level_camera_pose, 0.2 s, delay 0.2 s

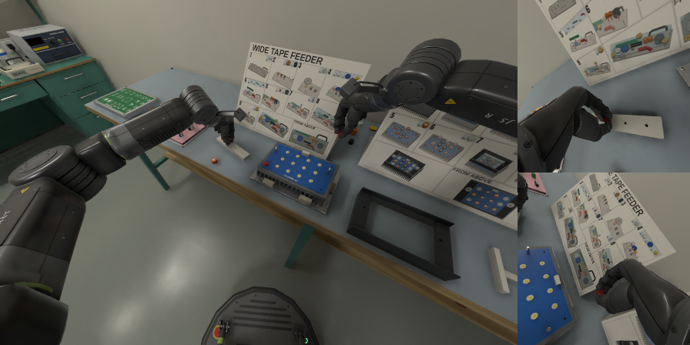R 234 309 406, 1 100 2, -11 -2 99, 5, tips 15 35 124, 23 54 125, 7 55 125, -10 43 56, -22 41 51. L -117 420 504, 0 100 0, -21 0 -98, 4, tips 15 -34 124, 24 -53 126, 6 -55 125, -10 -40 64, -21 -39 58. Base. Head 4 42. Camera 451, -1 77 64, 100 1 0
R559577351501600502489498599005t500500500i500500500m500500500r500500500l500500500 L471605376500600500479500402004t500500500i500500500m500500500r500500500l500500500 B500500500 E500500

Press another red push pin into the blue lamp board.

R559577351501600503489498599000t501511497i499495498m499494497 L471600376500600500479500402000t501491497i499506498m500505498r500500496l500500496
